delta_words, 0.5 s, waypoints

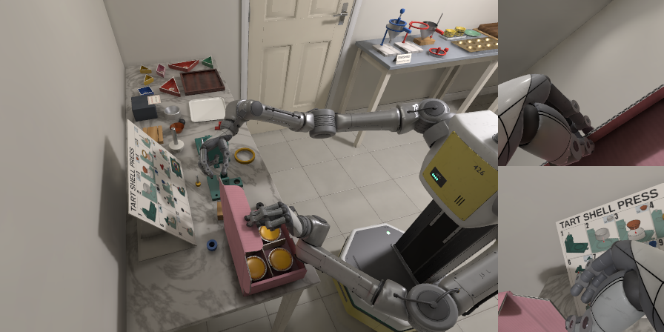R -85 662 600, 19 53 -83, -98 0 -22, 24, tips 15 31 134, 26 71 136, 7 71 135, -11 43 71. L 24 633 395, -95 0 -30, 0 100 1, 0, tips 17 -43 134, 27 -59 136, 7 -59 136, -11 -46 61. Base. Camera 1680, 2 73 69, 100 -3 0

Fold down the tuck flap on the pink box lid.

R left 2 down 1 tipaway 0 open 1t499499500i500499500m500500500r500500501 L right 1 up 15 tipaway 5 tipright 16 open 1t500501500i500499500m500499500r500501501 B500501500
